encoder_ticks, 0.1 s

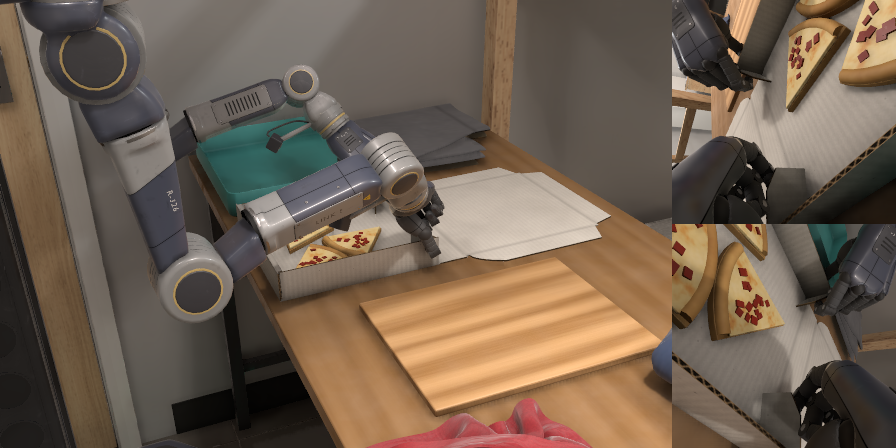R joints 6 15 -11 88 32 -70 -89, 534 -107 27, 48 -12 -87, 16 99 -4, 19, tips 18 23 106, 17 70 108, 6 44 75, -10 40 67, -22 39 60. L joints 7 16 -11 87 33 -70 -90, 535 114 27, 48 12 -87, -16 99 4, 19, tips 19 -23 106, 17 -70 108, 6 -44 75, -10 -40 67, -21 -39 60. Torso joints 567. Base. Camera 48 -1061 621, 29 84 -46, 94 -35 -5
2121,2224,1926,3048,2414,1256,1038,19,18,23,106,17,70,108,6,44,75,-10,40,67,-22,39,60,2133,2227,1927,3043,2424,1247,1022,19,19,-23,106,17,-70,108,6,-44,75,-10,-40,67,-21,-39,60,567,0,0,2048

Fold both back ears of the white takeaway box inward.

2136,2230,1924,3035,2459,1229,955,16,18,26,106,17,68,108,6,44,75,-10,40,66,-22,39,60,2145,2235,1925,3030,2462,1220,951,15,18,-26,106,17,-68,107,6,-44,75,-10,-40,67,-21,-39,60,567,0,0,2048
